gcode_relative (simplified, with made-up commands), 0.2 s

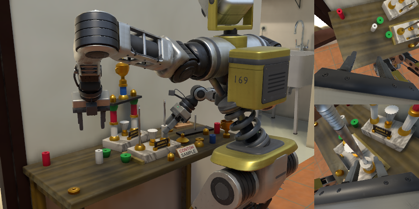R 391 -48 88, 36 60 -71, 86 -52 0, 40. L 318 341 206, 37 -21 -91, -48 -88 0, 56. Base. Camera -617 893 532, 72 -65 -24, -67 -74 -1

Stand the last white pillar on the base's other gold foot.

T1 G91 G1 X-4.8 Y-10.2 Z21.7 A-0.1 B0.1 C-0.2 S39.6
T2 G91 G1 X17.5 Y-6.1 Z-9.1 A-0.7 B-0.9 C-2.4 S56.5
